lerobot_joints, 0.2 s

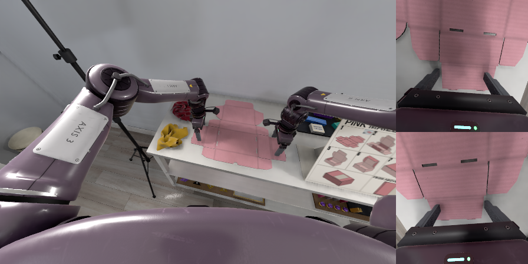R joints 102 56 -129 87 -67 6 -137, 473 -404 16, -7 -9 -99, 97 -22 -5, 105. L joints 95 -3 -128 57 -53 31 -124, 559 -20 17, -8 -13 -99, -97 22 5, 105. Torso joints 690. Base. Head 0 54. Camera 131 -3 610, 58 0 -82, 0 -100 0
{"right_j1.pos": 102.0, "right_j2.pos": 55.6, "right_j3.pos": -129.5, "right_j4.pos": 87.0, "right_j5.pos": -67.0, "right_j6.pos": 5.6, "right_j7.pos": -136.9, "right_grip.pos": 95, "left_j1.pos": 94.6, "left_j2.pos": -3.2, "left_j3.pos": -127.9, "left_j4.pos": 57.1, "left_j5.pos": -53.1, "left_j6.pos": 30.7, "left_j7.pos": -124.3, "left_grip.pos": 95, "t1.pos": 689.6, "forward.pos": 0.0, "left.pos": 0.0, "turn_left.pos": 0.0, "pan.pos": 0.0, "tilt.pos": 54.4}

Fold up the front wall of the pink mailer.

{"right_j1.pos": 102.8, "right_j2.pos": 58.6, "right_j3.pos": -129.7, "right_j4.pos": 91.9, "right_j5.pos": -68.0, "right_j6.pos": 3.8, "right_j7.pos": -135.6, "right_grip.pos": 95, "left_j1.pos": 95.6, "left_j2.pos": 0.1, "left_j3.pos": -126.3, "left_j4.pos": 64.0, "left_j5.pos": -53.4, "left_j6.pos": 27.8, "left_j7.pos": -122.6, "left_grip.pos": 95, "t1.pos": 689.4, "forward.pos": -0.2, "left.pos": 0.0, "turn_left.pos": 0.0, "pan.pos": 0.0, "tilt.pos": 54.4}
